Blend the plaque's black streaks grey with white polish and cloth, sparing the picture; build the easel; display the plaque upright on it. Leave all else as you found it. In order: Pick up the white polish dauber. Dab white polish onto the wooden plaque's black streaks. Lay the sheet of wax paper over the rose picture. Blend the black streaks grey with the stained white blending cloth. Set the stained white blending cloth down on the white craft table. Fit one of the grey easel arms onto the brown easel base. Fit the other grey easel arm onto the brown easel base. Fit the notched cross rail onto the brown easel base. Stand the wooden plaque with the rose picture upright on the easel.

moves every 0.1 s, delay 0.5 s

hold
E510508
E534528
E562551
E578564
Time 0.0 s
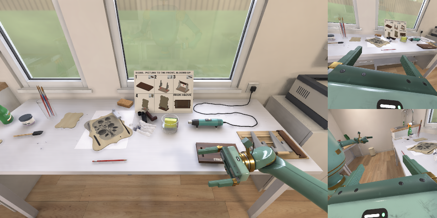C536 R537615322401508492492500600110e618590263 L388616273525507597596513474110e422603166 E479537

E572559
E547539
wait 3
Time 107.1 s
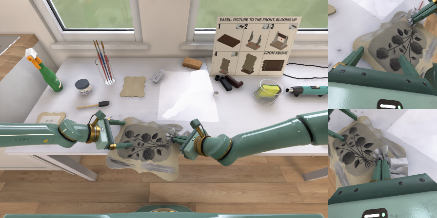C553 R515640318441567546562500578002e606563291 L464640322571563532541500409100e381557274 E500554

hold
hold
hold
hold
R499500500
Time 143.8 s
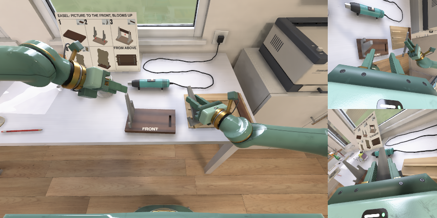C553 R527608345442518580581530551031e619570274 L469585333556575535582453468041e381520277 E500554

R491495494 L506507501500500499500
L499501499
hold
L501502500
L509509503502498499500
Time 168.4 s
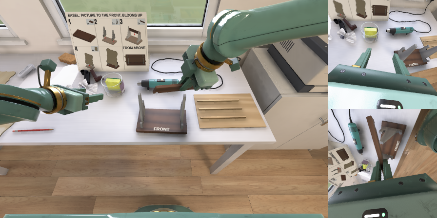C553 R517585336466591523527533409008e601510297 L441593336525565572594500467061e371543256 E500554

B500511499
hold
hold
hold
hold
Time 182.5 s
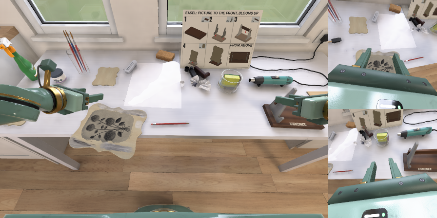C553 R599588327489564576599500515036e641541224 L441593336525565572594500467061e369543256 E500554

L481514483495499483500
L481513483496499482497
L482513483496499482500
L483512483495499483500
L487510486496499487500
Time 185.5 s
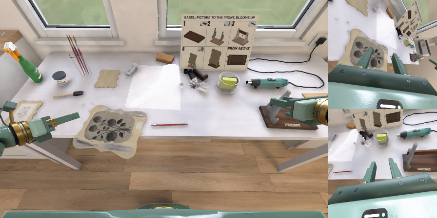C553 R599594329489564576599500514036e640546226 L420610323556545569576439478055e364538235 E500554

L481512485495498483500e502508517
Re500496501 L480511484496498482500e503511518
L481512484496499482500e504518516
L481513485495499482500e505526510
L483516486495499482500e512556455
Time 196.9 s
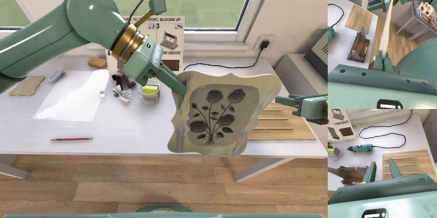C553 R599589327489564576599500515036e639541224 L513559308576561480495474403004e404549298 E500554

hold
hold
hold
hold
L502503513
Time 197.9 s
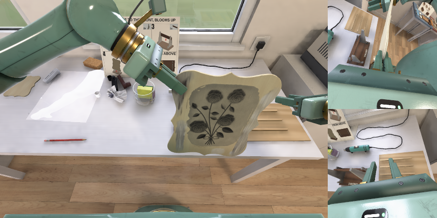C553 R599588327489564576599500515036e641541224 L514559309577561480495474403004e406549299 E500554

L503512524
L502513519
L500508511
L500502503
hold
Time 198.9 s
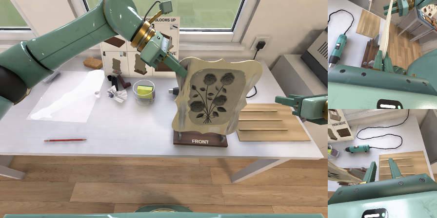C553 R599588327489564576599500515036e641541224 L517568332577560479494474404004e418550303 E500554

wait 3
L500504501
L501509503
L501511503
L501510502
L500509501499500500500
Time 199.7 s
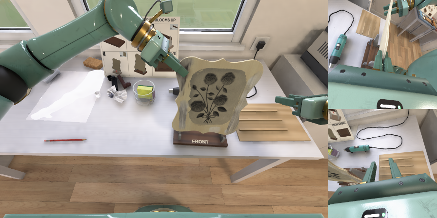C553 R599588327489564576599500515036e641541224 L518567332577560479494474404004e418550303 E500554

L500508501
L500508500
L501507500
L500504499
hold
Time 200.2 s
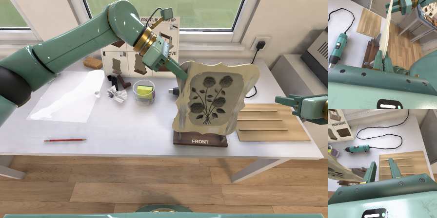C553 R599588327489564576599500515036e641541224 L518572334577560479494474404004e419552303 E500554

hold
hold
L500501500
L500502500500500501514
hold
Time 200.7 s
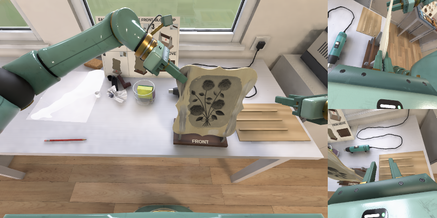C553 R599588327489564576599500515036e641541224 L518575334577559478494473404004e419554303 E500554

hold
hold
L500499499500500501517
hold
L500499500
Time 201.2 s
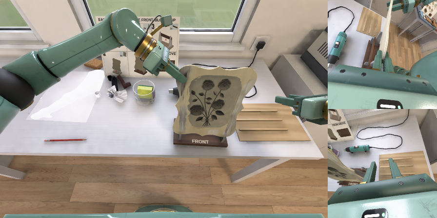C553 R599588327489564576599500515036e641541224 L518576334577560478494473404018e419554303 E500554

hold
L498498500
L492493502
L485487504
L479484505
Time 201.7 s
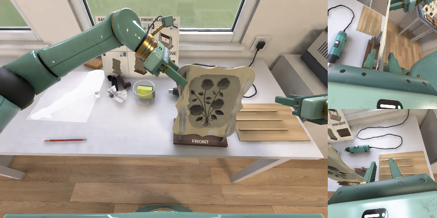C553 R599588327489564576599500515036e641541224 L518576334576561478494473404035e419554303 E500554

L477482506
L475480507
L473478508
L469476509
L469476509
L480483505
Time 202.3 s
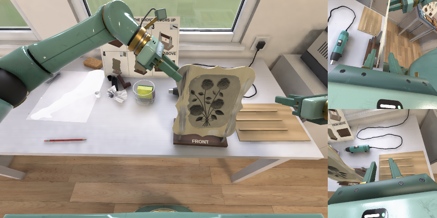C553 R599588327489564576599500515036e641541224 L513572336577560478494473404035e416552302 E500554

L493493502
hold
hold
hold
hold
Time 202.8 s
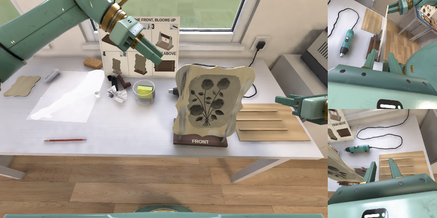C553 R599588327489564576599500515036e641541224 L498560340577560478494473404035e408544301 E500554

hold
hold
hold
hold
hold
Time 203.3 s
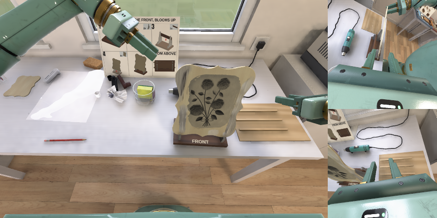C553 R599588327489564576599500515036e641541224 L496558341576561478494473404035e408543300 E500554

hold
hold
hold
hold
hold
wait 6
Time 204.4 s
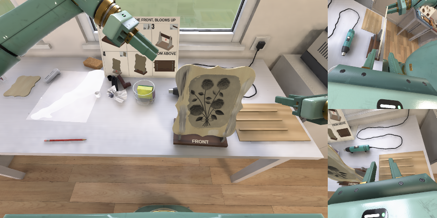C553 R599588327489564576599500515036e641541224 L496558341576561478494473404035e408543300 E500554

done
